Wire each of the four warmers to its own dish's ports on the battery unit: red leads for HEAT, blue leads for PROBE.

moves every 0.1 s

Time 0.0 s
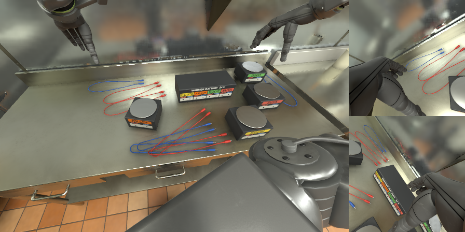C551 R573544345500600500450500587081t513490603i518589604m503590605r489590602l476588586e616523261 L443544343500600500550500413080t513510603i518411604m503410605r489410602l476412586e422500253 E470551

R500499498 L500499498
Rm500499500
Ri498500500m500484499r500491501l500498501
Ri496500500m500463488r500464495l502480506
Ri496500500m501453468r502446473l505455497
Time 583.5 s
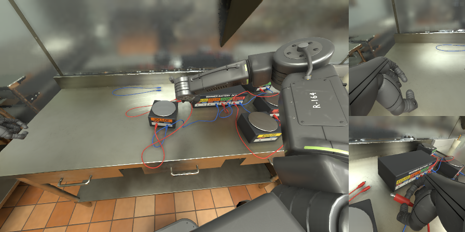C545 R523600376477590537586501551002t516528590i517548591m505537553r492536547l482535543e575532319 L374589318541584536563502422010t515476590i514444592m505464562r491466555l482467550e374550208 E480545

R582502536500529499500e523507493
R582504537500528499500e518509495
R581511536500527499500e512514499
R578522534500526499500e506520503
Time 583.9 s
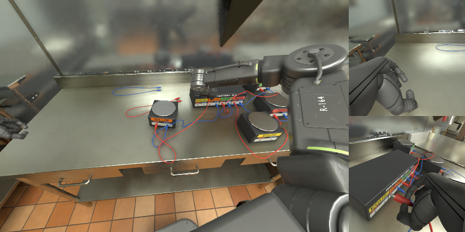C545 R548602388489590542597501524002t516528590i517548591m505537553r492536547l482535543e582535317 L374589318541584536563502422010t515476590i514444592m505464562r491466555l482467550e374550208 E480545

R564541528500522499500e499530507
R548558521500517499500e491538511
R530568512e486540512
R516570505e485543511
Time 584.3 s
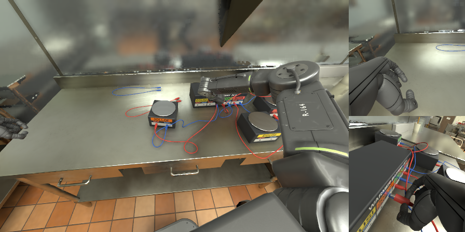C545 R563620395497590542600500506002t516528590i517548591m505537553r492536547l482535543e580545319 L374589318541584536563502422010t515476590i514444592m505464562r491466555l482467550e374550208 E480545

R507561500501502500500e488540508
R503549498
R501531498
hold
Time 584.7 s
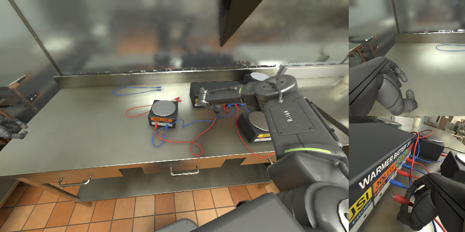C545 R564634395498590543600500505002t516528590i517548591m505537553r492536547l482535543e577555321 L374588318541584536563502422010t515476590i514444592m505464562r491466555l482467550e374550208 E480545

Rt501507497i500493497
Rt500504498i499496498
Rt500503499
Ri500496498m500500501r500500501l501499501
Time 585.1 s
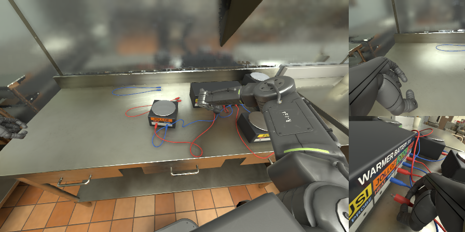C545 R564635395498590543600500505003t516527590i515548592m505537553r492536547l482535543e577556321 L374588318541584536563502422010t515476590i514444592m505464562r491466555l482467550e374550208 E480545

hold
Le500493502
R500500502499498500500
R500500506498496500500
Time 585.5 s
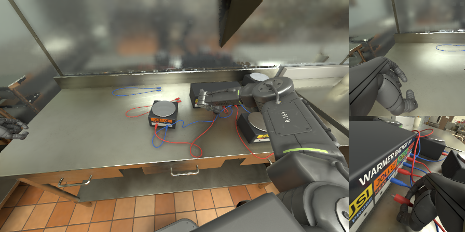C545 R564636395497590543600500506003t516527590i515548592m505537554r492536548l482534544e577557321 L374589318541584536563502422010t515476590i514444592m505464562r491466555l482467550e374550208 E480545

R499500508497495500500e496507501
R499500510497495500500e496510501
R499500507498496500500
hold
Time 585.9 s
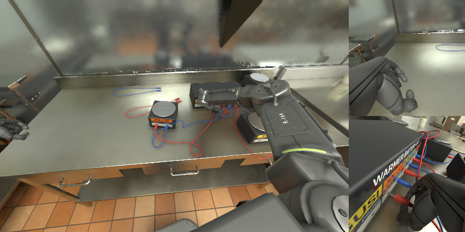C545 R563637398495592540599500511003t516527590i515548592m505537554r492536548l482534544e576559322 L374590318541584536563502422010t515476590i514444592m505464562r491466555l482467550e374550208 E480545

hold
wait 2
R501498501500499500500t500505498m500500501
R501498502499499500500t500506498i501495498m500501500
R500498503m500500499r500500499
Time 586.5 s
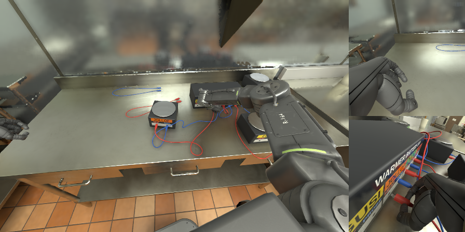C545 R563637399495592539599500512003t516527590i515548592m505537554r492536548l482534544e576559322 L374590318541584536563502422010t515476590i514444592m505464562r491466555l482467550e374550208 E480545

R500499503i501495497l500501499
R500499504m500500499
R500499504
hold
